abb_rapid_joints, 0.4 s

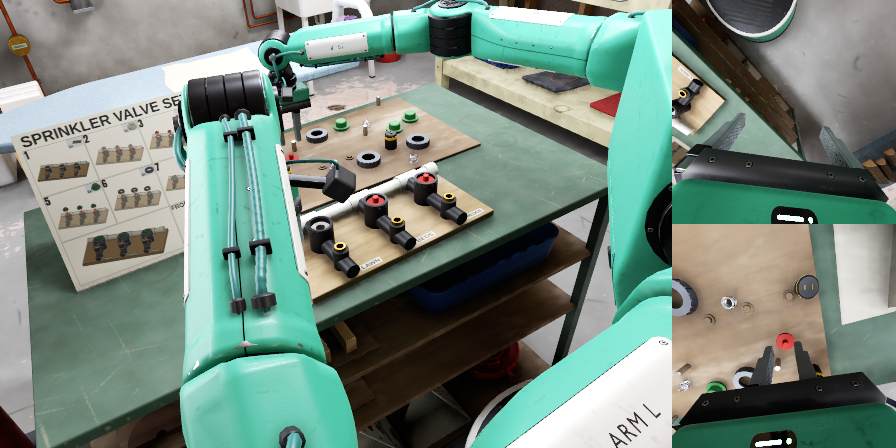R joints 89 27 -95 44 -86 85 -118, 800 -324 77, 0 1 -100, 71 71 1, 30. L joints 103 59 -86 116 103 -101 58, 501 286 240, 0 0 -100, 0 100 0, 110. Torso joints 515. Base. Camera 255 620 629, 34 -72 -61, -93 -37 -8
T_ROB_R: MoveAbsJ [89.1,27.0,-95.4,44.0,-86.1,84.9,-118.1], vmax, fine, tool0;
T_ROB_R: g_MoveTo 29.6;
T_ROB_L: MoveAbsJ [103.2,59.0,-86.0,115.5,102.8,-100.8,58.0], vmax, fine, tool0;
T_ROB_L: g_MoveTo 110.0;
Set_torso [514.5];
Set_base [0.0,0.0,0.0];

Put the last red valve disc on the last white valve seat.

T_ROB_R: MoveAbsJ [88.7,24.7,-95.3,38.5,-86.3,84.5,-121.3], vmax, fine, tool0;
T_ROB_L: MoveAbsJ [103.2,59.1,-85.9,115.6,102.8,-100.7,58.0], vmax, fine, tool0;
